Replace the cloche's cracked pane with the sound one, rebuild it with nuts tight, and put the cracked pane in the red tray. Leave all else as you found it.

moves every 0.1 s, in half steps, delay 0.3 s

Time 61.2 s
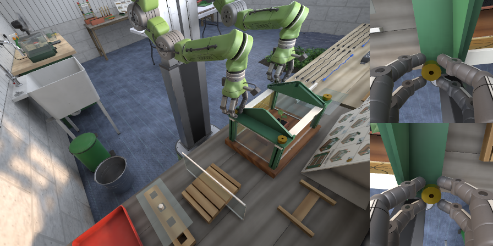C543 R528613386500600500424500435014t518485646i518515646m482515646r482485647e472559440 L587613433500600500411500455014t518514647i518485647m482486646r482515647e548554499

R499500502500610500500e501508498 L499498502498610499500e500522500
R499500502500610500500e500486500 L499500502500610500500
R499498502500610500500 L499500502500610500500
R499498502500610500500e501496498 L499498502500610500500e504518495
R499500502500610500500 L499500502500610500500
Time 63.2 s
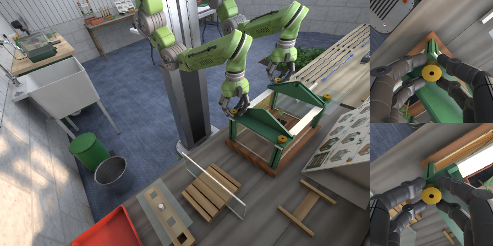C543 R527613386500600500600500495014t518485646i518515646m482514647r482485646e474572438 L587613433500600500596500472012t518514647i518486646m482486647r482515647e550570497

R499500502500608500500 L499500502500610500500
R500498500500610500500e501502498 L499498502500610500500
R499498502500610500500t500505500i500496500m500495500r500504500 L499500502500610500500t500495500i500505500m500505500r500495500
R499498502500610500500 L499498502498610499500
R499500502500586500500t500505500i500495500m500495500r500505500 L499500502498586499500t500495500i500505500m500505500r500495500
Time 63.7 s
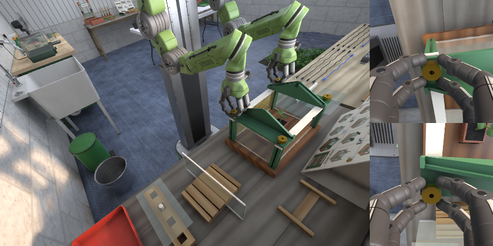C543 R528613386500600500551500414013t518485646i518514646m482514647r482485646e475575438 L587613433500600501529501404012t518514647i518486646m482486647r482515647e550573496

R499498502500544500500t500505500i500495500m500495500r500505500 L499500502500544500500t500495500i500505500m500505500r500495500
R499498502t500505500i500495500m500495500r500505500 Lt500501500i500505500m500505500r500495500
Rt500505500i500495500m500495500r500505500 Lt500502500i500505500m500505500r500494500
R499500502500500500500t500502499i500498499m500497499r500503499 Lt500496499i500504498m500505498r500495498
Rt500506497i500492496m500491496r500508496 Lt500491497i500508495m500509495r500491495
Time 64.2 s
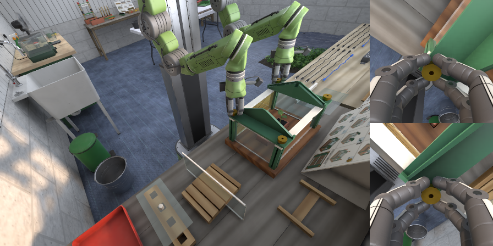C543 R528613386500600500494500400000t518492647i518508647m482508647r482491647e475576437 L587613432500600500471500404000t518508647i518492647m482492647r482509647e550575496

R499500502t500510496i500487494m500486494r500513494 Lt500488496i500513493m500513493r500486493
R499500502500476500500t500511495i500485493m500484492r500514493 L499498502500476500500t500493497i500509496m500509496r500491496
R499498502500434500500t500509496m500487494 L499496502500434500500
R499498502500402500500i500488495 L499498502500402500500
R499498502500392500500r500511495 L498498503500392500500t500493497i500509496r500491496
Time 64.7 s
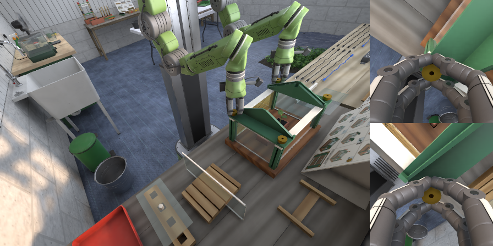C543 R528613386500600500500500400000t519497646i518504645m482503646r482496645e475576437 L587613433500600500477500403000t519506646i518494646m482494646r482506646e550575496

R498498503500390500500 L498498503500390500500t500492497i500511495m500511495r500490495
R499498502500390500500 L499498502500390500500t500491496i500512494m500512494r500488494
R499498502500390500500 L499498502500390500500i500513494m500513494
R499498502500390500500 L499498502500390500500r500488494
R499498502500390500500 L499498502501390498500
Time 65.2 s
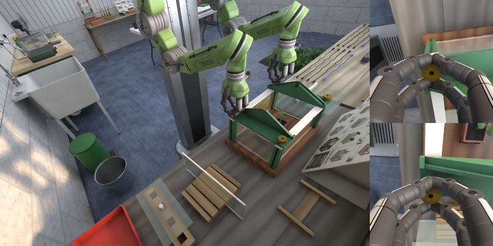C543 R528613386500600500580500440000t520498645i518504646m482502645r482496645e474573438 L587613433499600500564501423000t519506646i518494646m482494646r482506646e550571497

R499498502500390500500 L499498502501390498500e499492502
R499498502501390498500 L499498502500390500500
R497498500500390500500 L499498502498390499500
R497498500498390499500 L499498502500390500500
R499498502498390499500 L499498502500390500500
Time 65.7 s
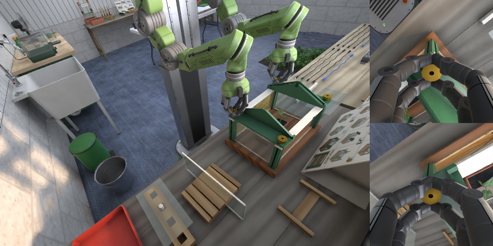C543 R528613387500600501594500534000t520498645i518504646m482502645r482496645e474569438 L586613432500600500599500511000t519506646i518495646m482494646r482506646e549567498

R499498502500390500500 L500498503500390500500
R499498502500390500500 L499498502500390500500
R497498500500390500500 L499498502500390500500r500488494
R497498500500390500500 L499498502498390499500
R499498502498390499500e500492500 L498498503498390499500e498490503
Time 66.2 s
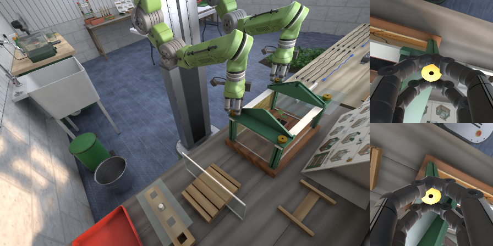C543 R528613387500600501523499597000t520498645i518504646m482502645r482496645e473565439 L587613432500600500545500589000t519506646i518495646m482494646r482506646e549562498

R499498502498390499500 L498498503500390500500
R499498502500390500500 L499498502500390500500
R499500502500390500500 L499498502500392500500
R499498502500390500500 L499498502500390500500
R499498502500390500500 L499498502500390500500
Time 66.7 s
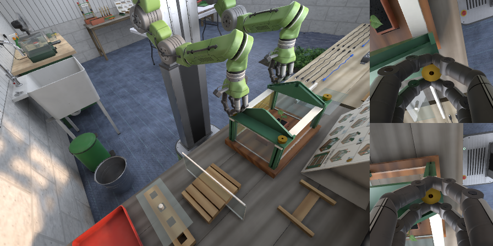C543 R528613387499600500432499573000t520498645i518504646m482502645r482496646e473562439 L586613433500600500450500587000t519506646i518495646m482494646r482506646e548559499

R499500502501390498500 L499498502498390499500
R499500502501390498500 L499498502498390499500e499496502
R499500502498390499500e499492502 L499498502500390500500e500504500
R499500502498390499500 L499498502500390500500
R499498502500414500500t499505497i500490495m500492495r500510495e498480503 L499498502500414500500t499492496i500511495m500511495r500490495e500506500
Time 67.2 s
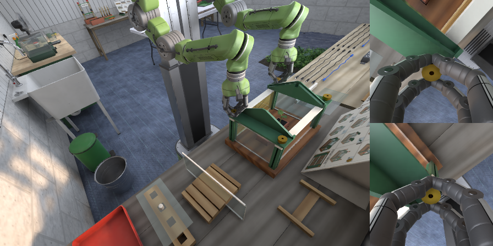C543 R528613386499600500401500483000t520498645i518504646m482501645r482495646e473558439 L587613433500600500400500507000t519506646i518495646m482494646r482506646e548554500

R498498503500456500500t499498499i500498498m500500498r500502498 L499498502500456500500t499499499i500503498m500503498r500497498
Rt499490501i500507500m500510501r500493500 Lt500506500i500494500m500495500r500506500
R499498502500498500500t499488502i500510501m500513502r500490501 L499498502500498500500t500508500i500491500m500492500r500508500
Rt499489502i500511501m500513502r500489502 Li500491501m500492501r500509501
Ri500509501m500509501 Li500492501r500507501
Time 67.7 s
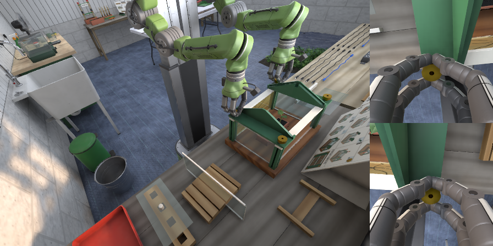C543 R527613387500600500428500431000t519495645i518505645m482504645r482494645e472555440 L587613433500600500413500450000t519508646i518494646m482493646r482507646e548556499

Rt500499500i500503500m500502500r500498500 Li500497500r500503500
Lr500500501
R499498502500524500500i500498500r500501500 L499498502500524500500i500501500r500499500
R499498502500566500500 L499498502500566500500
R499498502500598500500i500499500 L499498502500598500500
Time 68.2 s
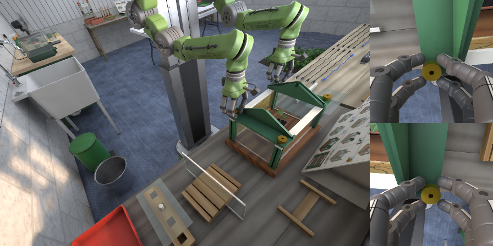C543 R527613387500600500428500431015t519485647i518516646m482516647r482485646e472555440 L587613433500600500414500450014t519515646i518485646m482485647r482516647e548555499

R499500502500608500500 L499500502500608500500
R499500502500610500500 L499500502498610499500
R499500502500610500500e501508498 L499500502498610499500e501522498
R500498503500610500500 L499500502500610500500
R499498502500610500500 L499498502500610500500
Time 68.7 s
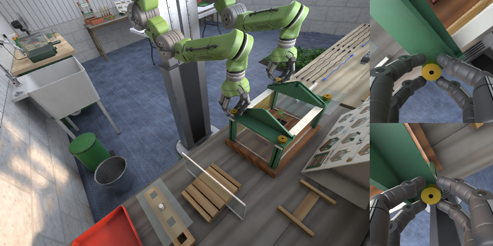C543 R527613386500600500400500503013t519485647i518514646m482515646r482485647e473559440 L587613432500600500403500526013t519515646i518485646m482485647r482515647e548558499

R500498500500610500500 L499498502500610500500
R499500502500610500500 L499500502500610500500
R499500502500610500500 L500498500500610500500
R499500502499610502500e501508498 L499498502500610500500e504520495
R499498502502610501500 L499500502500610500500
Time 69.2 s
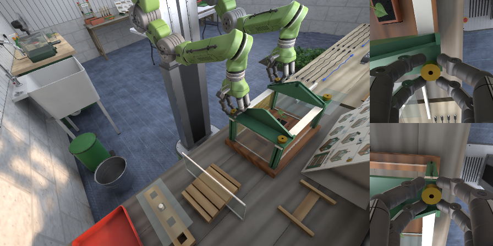C543 R528613386500600500447500585013t519485647i518514646m482515646r482486647e473562439 L587613432500600499469501595013t519515646i518485646m482485647r482515647e549563499

R498498503500610500500 L498500503501610498500
R499498502500610500500 L499498502501610498500
R499500502500610500500 L499500502500610500500
R500500500500610500500 L500498500500610500500
R499500502500610500500 L499500502500608500500
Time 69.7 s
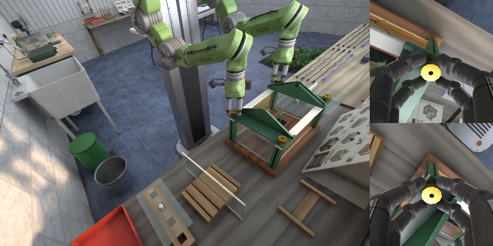C543 R527613387500600500542500591013t519485647i518514646m482515646r482486647e473566439 L586613433500600500562500578013t519515646i518485646m482485647r482515647e549567498

R499500502500610500500 L499498502500608500500
R499500502500610500500 L499500502500610500500
R499498502500608500500 L499498502500610500500
R499498502500608500500 L499500502501610498500
R499498502500610500500 L499498502501610498500
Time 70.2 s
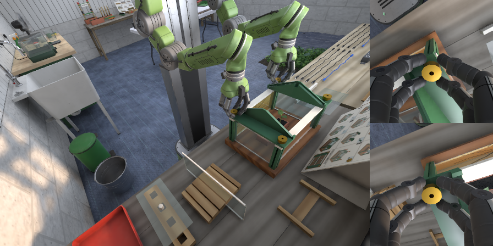C543 R528613386500600500599500514013t519485647i518514646m482515646r482486647e474571438 L587613432500600500600500491013t519515646i518485646m482485647r482515647e550571497

R499500502501610498500 L499500502500610500500
R499500502500610500500 L499498502500610500500e501502498
R499498502500610500500e502506497 L499500502500610500500e500494500
R500498503500610500500t500505500i500496500m500496500r500505500 L498500503500610500500t500495500i500504500m500506500r500495500
R499500502500610500500 L498500503500610500500
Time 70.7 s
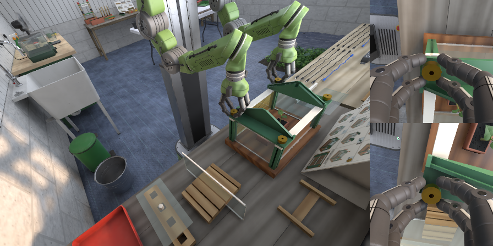C543 R527613386500600500567500426013t519485647i518514646m482515646r482486647e475575437 L587613432500600500548500412013t519515646i518485646m482485647r482515647e550573496

R499500502500586500500t500505500i500495500m500495500r500505500 L499498502500586500500t500495500i500505500m500506500r500495500
R499498502500544500500t500505500i500495500m500495500r500505500 L500498500500544500500t500501500i500505500m500506500r500495500
Rt500505500i500495500m500495500r500505500 Li500505500m500506500r500495500
Rt500505500i500495500m500495500r500505500 Li500505500r500495500
Rt500502499i500498499m500497499r500503499 Lt500498499i500502499m500503498r500498499
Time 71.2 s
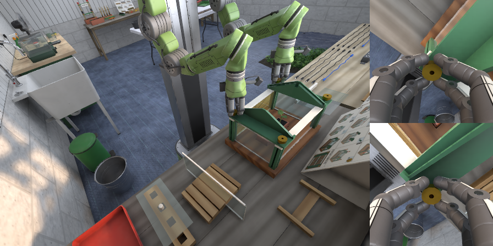C543 R528613386500600500494500400002t519491647i518509647m482510647r482491647e475577437 L587613433500600500471501404004t519510647i518490647m482492647r482510647e550574496

R499500502t500506497i500491496m500492496r500509496 Lt500494498i500507497m500508496r500492496
R499500502500492500500t500510496i500486494m500487494r500514494 L499500502500492500500t500490496i500511494m500513493r500487493
R499500502500456500500t500511495i500485493m500485493r500515493 L499498502500456500500t500494498i500508496m500510495r500490495
R499498502500416500500 L499498502500416500500
R499498502498394499500 L499498502498394499500e499490502
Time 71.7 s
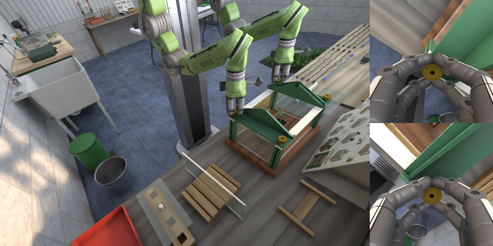C543 R528613387500600500496500400000t519497646i518505646m482505646r482495646e475577437 L587613433500600500473500404000t519508645i518495646m482495647r482507646e550574496

R499498502498390499500 L499498502498390499500t500494498i500508497m500511495r500489496
R499498502500390500500m500490495 L499498502500390500500i500509496m500513494r500488495
R499498502500390500500 L499498502500390500500t500493497i500510495m500514493r500487494
R499498502500390500500 L499498502500390500500
R499498502500390500500 L499498502500390500500t499493497i500511495r500487494
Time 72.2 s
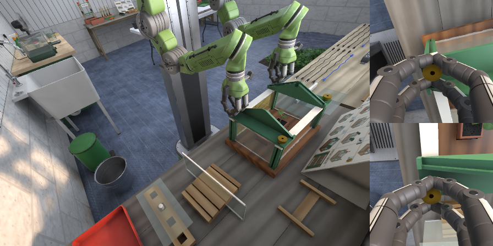C543 R528613387500600500574500433000t520499645i518505646m482502645r482496646e474574438 L587613433500600500556500417000t519508646i518495645m482495646r482507646e550571497

R499498502500390500500 L499498502500390500500
R499498502500390500500 L500498503500390500500e499492502
R499498502500390500500 L499498504500390500500i500510495
R499498502500390500500 L500498503500390500500
R499498502500390500500 L499498504500390500500
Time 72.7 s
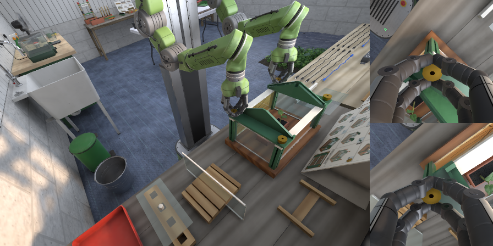C543 R528613387500600500597500525000t520499645i518505646m482502645r482496646e474570438 L586613432500600500600500502000t519508646i518496645m482495646r482506646e549567498

R499498502500390500500 L499498504500390500500t500493497
R499498502500390500500 L499498504500390500500
R499498502498390499500 L500498503500390500500
R498498503498390499500 L500500503500390500500
R498498503500390500500 L499500504500390500500
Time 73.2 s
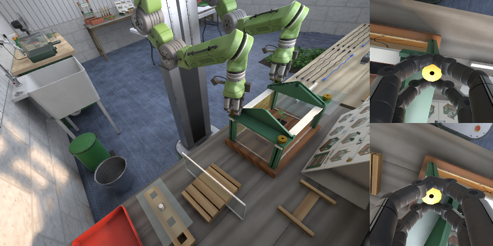C543 R528613386500600501533500595000t520499645i518505646m482503645r482496646e473566439 L586613432499600500554500584000t519507646i518495645m482495647r482506646e549563499

R499498502500390500500e500492500 L498498503500390500500e499488502
R499500502500390500500 L498498503500390500500
R499498502500390500500 L499500502500390500500
R499498502500390500500 L499500502500390500500
R499498502500390500500 L499498502500390500500
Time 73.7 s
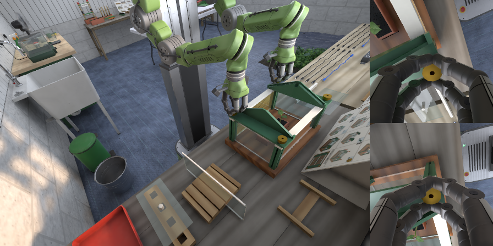C543 R528613386500600500439500579000t520499645i518504646m482503645r482496646e473563439 L587613433500600500459500591000t519507646i518495645m482495646r482506646e548559499

R499500502500390500500 L499498502500390500500
R499498502501390498500 L499498502500390500500e500496500
R499498502501390498500 L499500502500390500500
R499498502498390499500e498476503 L499500502498390499500e500508500
R499498502498398499500 L499498502500398500500
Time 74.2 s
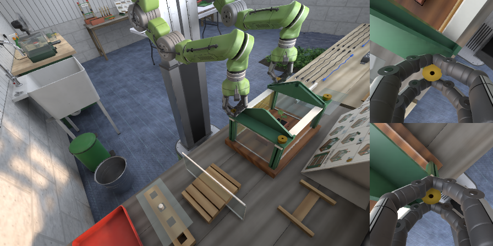C543 R528613387499600500400499493000t520499645i518504646m482503645r482496646e473559439 L587613433500600500401500516000t519507646i518495645m482495646r482506646e548554499

R499492502500434500500 L497492500500434500500
R499484502500474500500 L499484502
R499476502 L499476502e500500500
R499474502e501500498 L499472502500500500500e501502498
R499476502e502502497 L499474502e502500497
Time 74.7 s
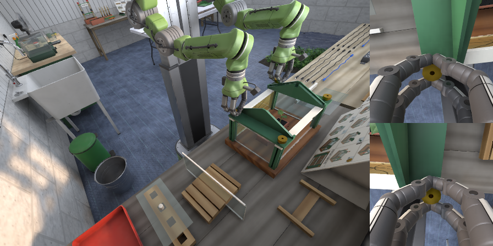C543 R528612386499600500428499431000t520498645i518504646m482503645r482496646e472554440 L587612433500600500414500450000t519507646i518496645m482495646r482506646e548554499

R499480502e502502497 L499480502e502498497
R499488502e502500497 L499490502e501500498
Re501500498 L499496502e501500498
Le501500498
hold
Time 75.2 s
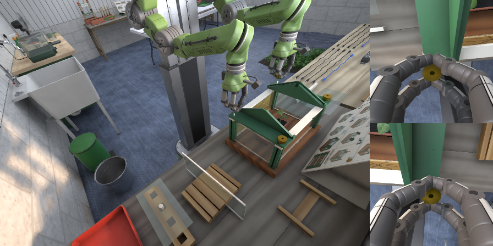C543 R528607387500600500428500431000t520498645i518504646m482503645r482496646e472554440 L587607433500600500414500450000t519507646i518496645m482495646r482506646e549554499

R497500500500502500500 L500498503500502500500
R497498495500510500500 L509496502500510500500
R495498486500522500500 L524494501500524500500
R495498471500542500500 L549492503500548500500
R492500455500562500500 L568492505498572499500
R486504446500582500500 L573508514498590499500
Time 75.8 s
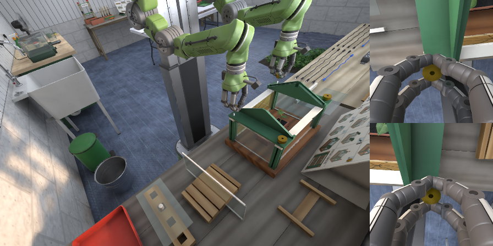C543 R527606386500600500424500434000t520498645i518504646m482503645r482496646e473554439 L588606433500600500411500454000t519507646i518496645m482495646r482506646e550554498

R482510445500594500500 L562534528501600498500
R476524459497598500500 L535568546501600498500
R470540477497598500500 L512596560498598499500
R462558496498598499500 L500608568498596499500
R458570508500600500500 L497610569498596499500
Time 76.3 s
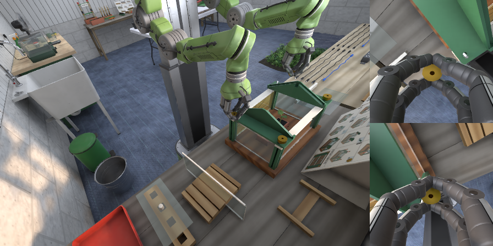C543 R524608373500600501400500495000t520498645i518504646m482503645r482496646e477558432 L604610436499600500403499524000t519507646i518495645m482495646r482506646e554560495

R456578514499600502500 L496606563500592497500
R456582514499600502500 L497602559500586497500
R458582515500600500500 L499586550500572497500
R458580515500600500500 L499568540500558500500
R458576515497594500500 L499544527500540500500
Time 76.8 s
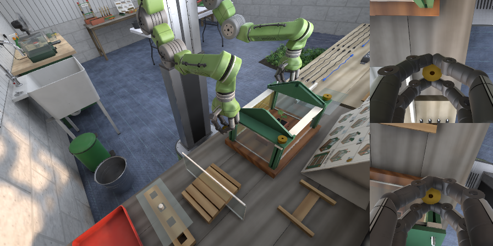C543 R515626373500600501433499575000t520498645i518504646m482502645r482496646e472569437 L605638452499600500453500588000t519507646i518496645m482495646r482506646e547573504

R460570515497586500500 L498526519500524497500
R467558513500574500500 L498512509500512497500
R474544510500558500500
R482530506500540500500
R489518504499524502500
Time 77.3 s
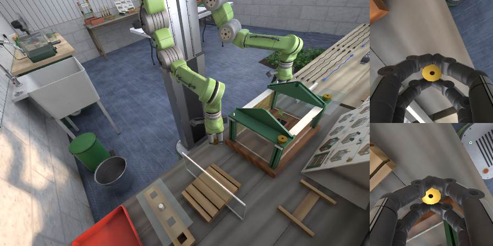C543 R504646376500600501510499599000t520498645i518504646m482502645r482496646e467576444 L605652460500600500491500600000t519507646i518496645m482495646r482506646e544575506

R495508503497512500500 L499498502
hold
R499498502500500500500
hold
hold
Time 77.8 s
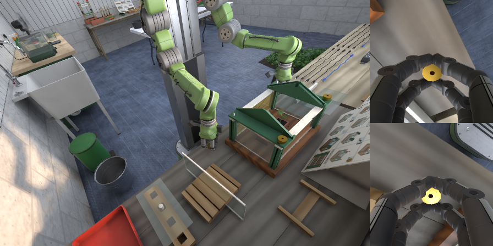C543 R501652377500600500537500593000t520498645i518504646m482502645r482496646e467577445 L605652460500600500492500600000t519507646i518496645m482495646r482506646e544575506

R499510502 L498508499
R499520502 L498520499
R499528502 L498530499
R500532500 L500532500
R499528502 L499526502
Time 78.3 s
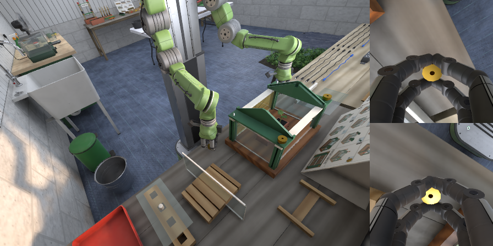C543 R501653377500600500536500593000t520498645i518504646m482502645r482496646e467577445 L605653460500600500492500600000t519507646i518496645m482495646r482506646e545576506

R499518502m500491496 L499518502
R499508502t499501499i500494497m500496498r500507496 L499508502t500497498i500505497m500508496r500493496
Rt499492501i500504500m500507501r500496499 Lt500504500i500495500m500497499r500503499
Rt499486502i500512501m500514502r500488501 Lt500509501i500488501m500489500r500510500
Rt499485502i500514502m500515502r500486501 L499502502i500487502m500489501r500510501
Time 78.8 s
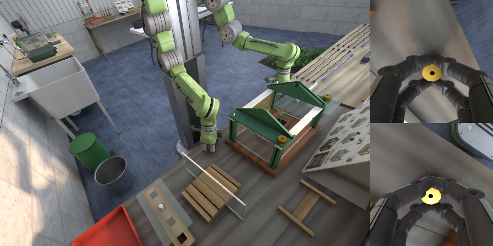C543 R501660377500600500536500593000t520498645i518504645m482502645r482496646e468578444 L605660460500600500492500600000t519507646i518496645m482495646r482506646e546577505

Rt499488500i500513501m500512501r500487501 Lt499506501i500489502m500491501r500509501
Rt499496500i500505501m500505501r500494501 Li500496500r500504500
Rt499500500i500501500m500501500r500499500 Lt500501500r500501500
Rt500502500i500499500 Li500501500
R499490502 L499490502
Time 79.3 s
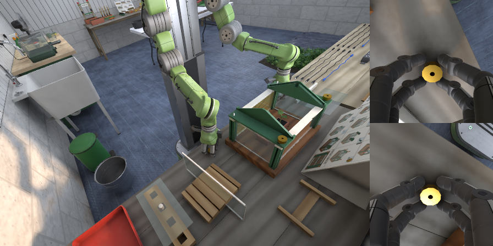C543 R501660377500600500536500593021t519481646i518518646m482517646r482482646e468578444 L605660460500600500492500600018t518517647i518482647m482484647r482517647e546577505

R499480502i500499500r500501500 L499480502
R500468500 L499470502
R499464502e499494502 L499464502e495502503
R499470502e498488503 L499468502
R499478502 L499478502
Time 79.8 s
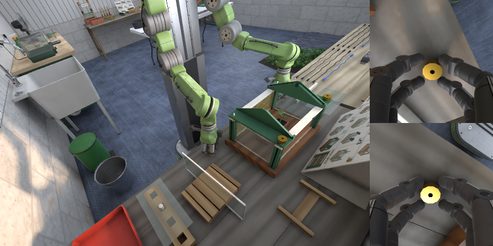C543 R501658377500600500536500593019t518483646i518518647m482518646r482482647e467578444 L605658460500600500492500600018t519517647i518483647m482483647r482517646e545576506

hold
hold
hold
R499498502
R499496502 L499496502
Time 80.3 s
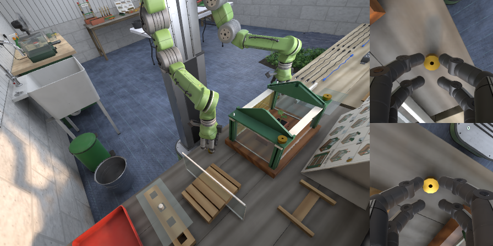C543 R501652377500600500536500593019t518483646i518517647m482518646r482483647e467576445 L605652460500600500492500600018t519517647i518483647m482483647r482517646e544576506

R503488500500504500500 L499484502
R507474498500508500500 L500470497500506500500
R513452493500516500500 L504452478500526500500
R520430490500522500500 L507434455500552500500
R530408485500530500500 L512420433500578500500
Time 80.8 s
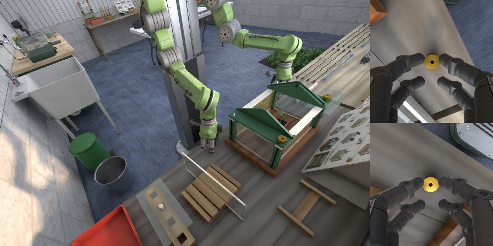C543 R502649377500600500539500592019t518483646i518517647m482518646r482483647e467576444 L605649460500600500493500600018t519517647i518483647m482483647r482517646e544575506

R535398482501538498500 L515414420500594500500e548492451
R547396476501548498500 L517412414502600501500
R556402470502560501500 L518410412502602501500
R571416462502574501500 L518412412499602502500
R582432457500586500500 L516418411499602502500
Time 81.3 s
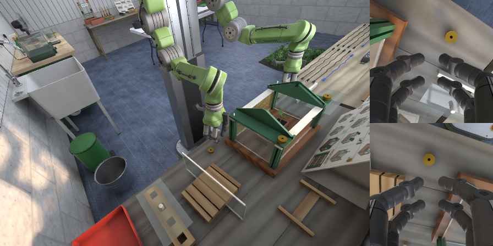C543 R510627373501600500564500577018t518483646i518517647m482518646r482483647e471572439 L608629442501600500558500582018t519517647i518483647m482483647r482517646e554573497

R589448455500592500500 L515428413500602500500
R591462452501596498500 L515440413500602500500
R592470450500598497500 L515458413500602500500
R591474452498596499500 L515472413500602500500
R586478455498590499500 L514486417499598502500
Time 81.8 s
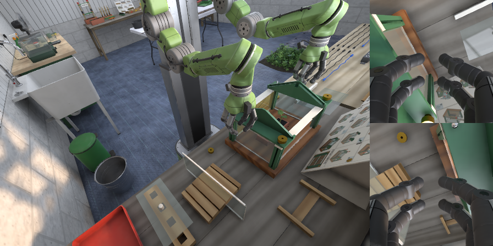C543 R531611361499600500599501511018t518483646i518517647m482518646r482483647e486566420 L613610419500600500600500503018t519517647i518483647m482483647r482517646e566564478

R579484460498584499500 L514494424497592500500
R563492468498570499500 L511498437498578499500
R550496475497554498500 L508498451498562499500
R531498483498538496500 L505498468498542499500
R517498491498524496500 L502498481498524499500
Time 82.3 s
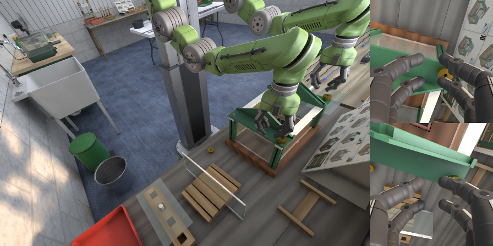C543 R553606350498600501579502438018t518483646i518517647m482518646r482483647e503559406 L617606398499600501569501427018t519517647i518483647m482483647r482517646e574557461

R506498499498510499500 L498498493498510499500
R500498503
L499498504498500499500
L500498503
hold
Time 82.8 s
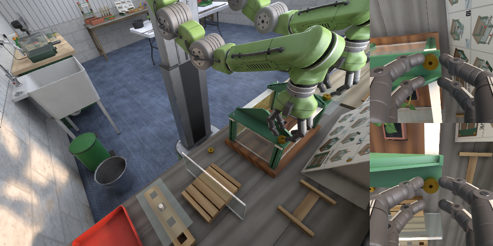C543 R558606347499600500565500424018t518483646i518517647m482518646r482483647e506557403 L617606393500600501551501414018t519517647i518483647m482483647r482517646e576555457

hold
hold
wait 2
R499502502500520500500 L498502503499520502500
R499506502500542500500 L498506503499540502500
R499508502500560500500 L498508503500558500500
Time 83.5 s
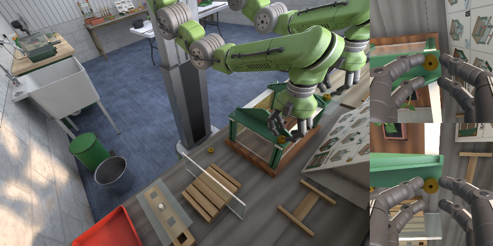C543 R558606347500600500565500424018t518483646i518517647m482518646r482483647e506557403 L618606393500600501551500414018t519517647i518483647m482483647r482517646e576555457

R497512500500568497500t500502500i500497500m500498500r500503500 L498510503500566500500t500497500i500503500m500503500r500498500
R496518502500560497500t500503499i500496499m500496499r500504499 L496518502500558500500t500497499i500505499m500505499r500496499
R498522503500544500500t500506498i500491497m500491497r500509497 L498524503500542500500t500498500i500502500m500502500r500498500
R498522503500524500500t500504500i500496500m500496500r500504500 L498524503498522499500t500496500i500505500m500505500r500496500
R500518503i500497501m500498501r500503501 L498518503r500496500
